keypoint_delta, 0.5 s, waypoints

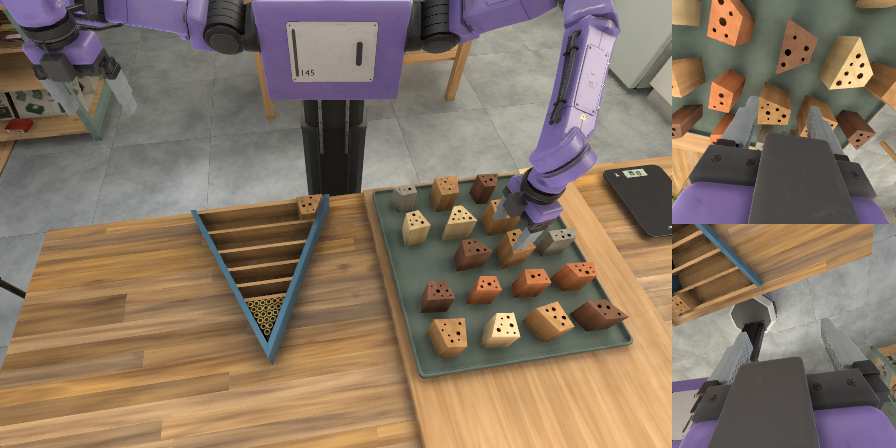R -422 435 552, 0 100 0, -100 0 0, 94. L 359 649 426, -1 100 0, -29 0 96, 66. Base. Camera 787, 0 83 56, 100 0 0

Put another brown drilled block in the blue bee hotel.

R499500500 L534511500502500499503499500 B500500500
